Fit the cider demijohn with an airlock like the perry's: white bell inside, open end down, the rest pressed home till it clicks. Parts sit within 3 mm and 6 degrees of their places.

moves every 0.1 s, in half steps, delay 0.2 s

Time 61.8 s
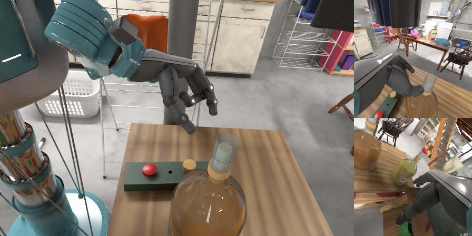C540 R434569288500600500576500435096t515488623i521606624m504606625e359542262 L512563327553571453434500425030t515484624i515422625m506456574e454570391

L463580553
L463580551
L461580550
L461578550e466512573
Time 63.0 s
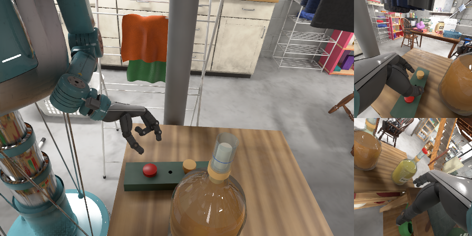C540 R434569288500600500576500435096t515488623i521606624m504606625e359542262 L487614360553571454434500425030t515484624i515422625m506456574e432577435

L482574521e489498504
L492558509e495502491
L498534502
hold
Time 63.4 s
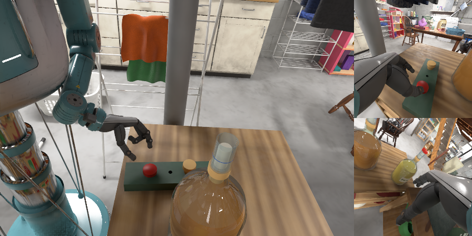C540 R434569288500600500576500435096t515488623i521606624m504606625e359542262 L482630366554571454434500425030t515484624i515422625m506456574e430577437

hold
hold
L509508493
L519518485
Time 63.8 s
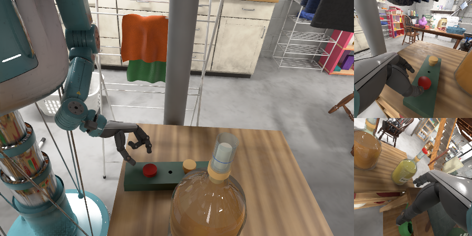C540 R434569288500600500576500435096t515488623i521606624m504606625e359542262 L482633367553571454434500425030t515484624i515422625m506456574e430577436

L523526482
L524526480
L521522483500498500500
L516518486
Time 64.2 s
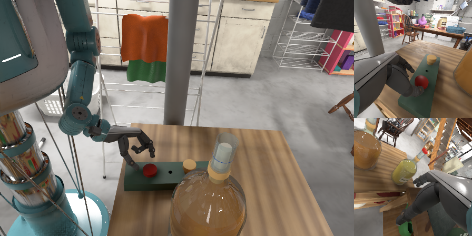C540 R434569288500600500576500435096t515488623i521606624m504606625e359542262 L487638363553571454434500425030t515484624i515422625m506456574e432578431

L507510493
hold
hold
Lt500497500i500502500
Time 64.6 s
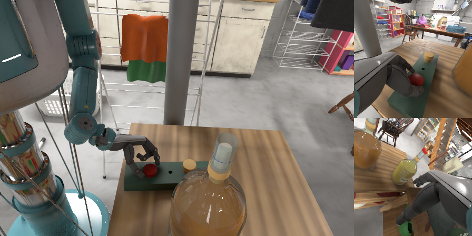C540 R434569288500600500576500435096t515488623i521606624m504606625e359542262 L489640361554571454435500424030t515484624i515422625m506456574e433578428

Lt500495500i500504500
Li500504500
Lt500496500i500504500
Lt500496500i500504500
Lt500499500i500501500
Lt501493499i501507499m500500498
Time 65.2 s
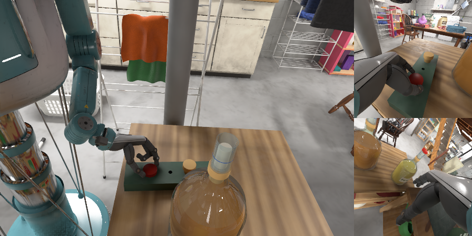C540 R434569288500600500576500435096t515488623i521606624m504606625e359542262 L489640361554571454435500424024t515480624i515425625m506456574e433578428

Lt501487498i501513498m501500497
L500498500t501485497i501515497
L502482498t501484497i501515497m500500497
L505464497i502515497m500500497
L510442487m500500497e511498510
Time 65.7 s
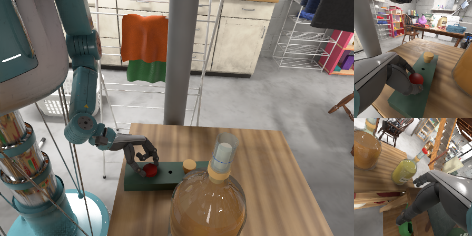C540 R434569288500600500576500435096t515488623i521606624m504606625e359542262 L489638361554571454435500424022t515478624i515427625m507456571e433578428

L518424475m500500497e516500501
L526410464e518500487
L529404460m500500497e520500477
L529402458e521502469
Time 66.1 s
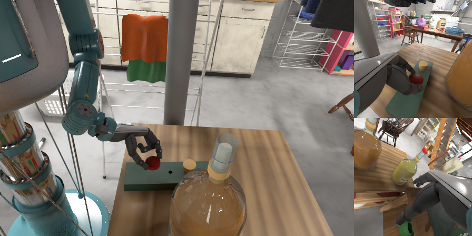C540 R434569288500600500576500435096t515488623i521606624m504606625e359542262 L492623357554571454435500424022t515478624i516427625m506456567e436578428

L531402460m500500497e525502461
L531402460e527500456
L531402458e531496448
L531402458498500500500m500499499e532492442
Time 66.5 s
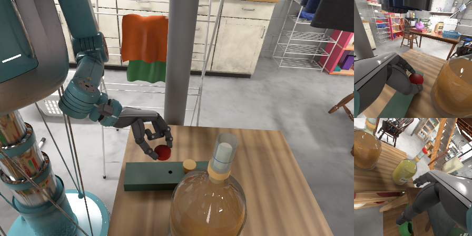C540 R434569288500600500576500435096t515488623i521606624m504606625e359542262 L500599347553571454435500424022t515478624i516427625m506456564e441578420

L531402460e534488439
L529402460e537484433
L531400460e540478428
L531402458e543472426
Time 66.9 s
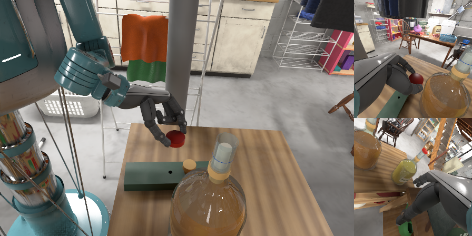C540 R434569288500600500576500435096t515488623i521606624m504606625e359542262 L505580339553571454435500424022t515478624i516427625m506455563e449576407

L531404456500502500500e543464424
L536406453e543456424
L539414450e541448426
L544444442e531450436
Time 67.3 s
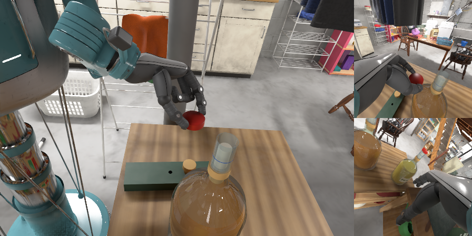C540 R434569288500600500576500435096t515488623i521606624m504606625e359542262 L513559330553571453434500425022t515478624i516427625m506455563e458568391

L545478438e530456452
L536514451e528472480
L523534469e514490498
L510528487
